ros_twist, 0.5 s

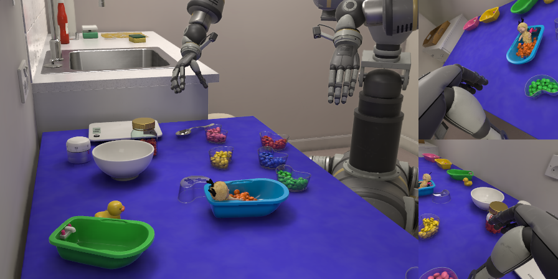R 407 -539 161, 30 46 -84, 90 -43 8, 81, tips 13 -10 103, 18 89 104, 3 90 105, -11 90 102, -24 88 86. L 586 -118 214, 0 0 -100, -100 0 0, 81, tips 13 10 103, 18 -89 104, 3 -89 105, -11 -90 102, -24 -88 86. Camera 1684 -51 473, -89 -31 -33, -33 95 1

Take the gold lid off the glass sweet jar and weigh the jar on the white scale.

right_twist: {linear: {x: 0.108, y: -0.106, z: -0.035}, angular: {x: 0.46, y: -0.30, z: -0.39}}
right_gripper: {position: 0.081}
right_thumb: {thumb_x: 0.000, thumb_y: 0.000, thumb_z: 0.000}
right_index: {index_x: 0.000, index_y: 0.000, index_z: 0.000}
right_middle: {middle_x: 0.000, middle_y: 0.000, middle_z: 0.000}
right_ring: {ring_x: 0.000, ring_y: 0.000, ring_z: 0.000}
right_little: {little_x: 0.000, little_y: 0.000, little_z: 0.000}
left_twist: {linear: {x: 0.000, y: 0.000, z: 0.000}, angular: {x: 0.00, y: 0.00, z: 0.00}}
left_gripper: {position: 0.081}
left_thumb: {thumb_x: 0.000, thumb_y: 0.000, thumb_z: 0.000}
left_index: {index_x: 0.000, index_y: 0.000, index_z: 0.000}
left_middle: {middle_x: 0.000, middle_y: 0.000, middle_z: 0.000}
left_ring: {ring_x: 0.000, ring_y: 0.000, ring_z: 0.000}
left_little: {little_x: 0.000, little_y: 0.000, little_z: 0.000}
